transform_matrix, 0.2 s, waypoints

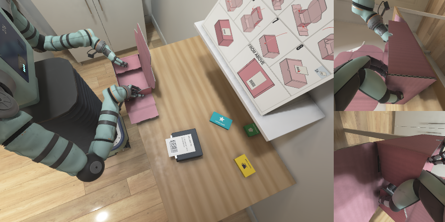R 451 -107 758, 74 -20 -64, -1 95 -30, 0, tips 14 26 103, 17 36 103, 5 35 103. L 412 92 793, 63 -9 -77, -23 92 -30, 43, tips 13 -13 105, 18 -70 106, 3 -66 105. Base. Camera 418 -537 1506, 15 36 -92, 93 -36 1
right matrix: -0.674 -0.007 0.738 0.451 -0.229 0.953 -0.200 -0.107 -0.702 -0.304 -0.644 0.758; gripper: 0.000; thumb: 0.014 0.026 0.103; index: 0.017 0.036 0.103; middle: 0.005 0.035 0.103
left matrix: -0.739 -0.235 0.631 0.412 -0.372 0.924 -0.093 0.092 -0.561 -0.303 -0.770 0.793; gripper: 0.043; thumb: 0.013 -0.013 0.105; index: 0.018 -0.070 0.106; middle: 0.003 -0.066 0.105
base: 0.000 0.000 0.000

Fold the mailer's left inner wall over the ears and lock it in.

right matrix: -0.667 -0.006 0.745 0.451 -0.232 0.952 -0.201 -0.106 -0.708 -0.307 -0.637 0.756; thumb: 0.011 0.046 0.095; index: 0.016 0.023 0.095; middle: 0.004 0.034 0.102
left matrix: -0.773 -0.164 0.613 0.423 -0.252 0.966 -0.059 0.095 -0.582 -0.200 -0.788 0.785; gripper: 0.033; thumb: 0.013 -0.019 0.104; index: 0.018 -0.064 0.105; middle: 0.003 -0.063 0.104
